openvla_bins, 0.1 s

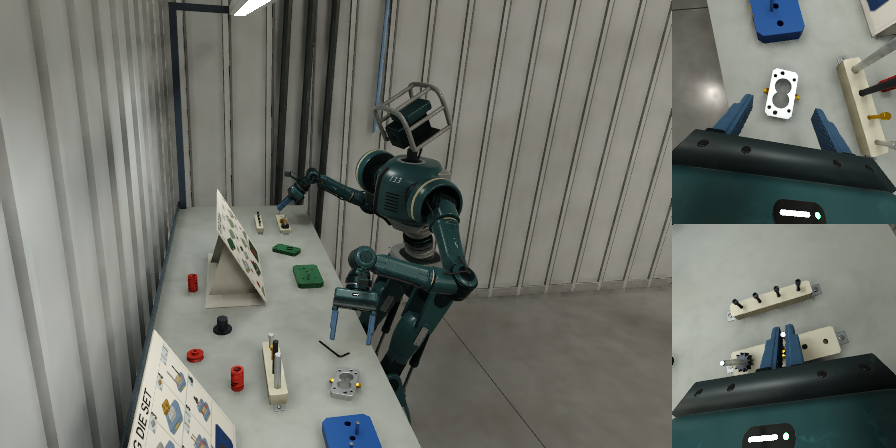R -254 -76 2267, -72 68 15, -14 -36 92, 6. L 37 289 1264, -15 94 -30, -98 -10 18, 82. Base. Camera 817, 6 -94 -35

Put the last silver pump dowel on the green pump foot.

125 131 110 127 130 129 0 128 128 128 128 128 128 190 128 128 128
